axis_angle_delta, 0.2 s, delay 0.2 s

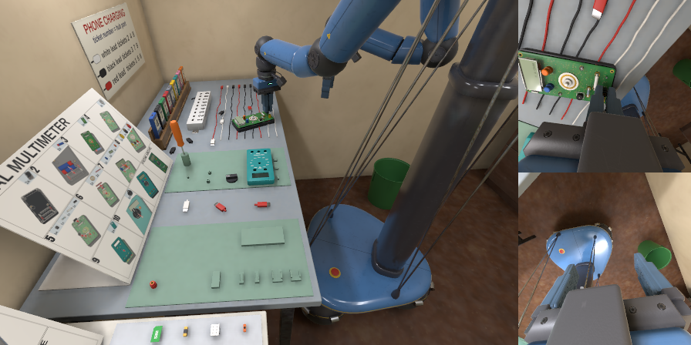R 265 -250 99, 0 0 -100, 0 -100 0, 94. L 476 -127 48, 0 0 -100, -69 -72 0, 8. Base. Camera 153 751 509, 30 -70 -65, -93 -36 -4

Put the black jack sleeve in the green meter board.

right position: 0.0 0.0 0.0
left position: 0.1 0.0 -1.0; rotation: -0.39 -0.90 -0.17 0.1; gripper: 0.7
base: 0.0 0.0 0.0
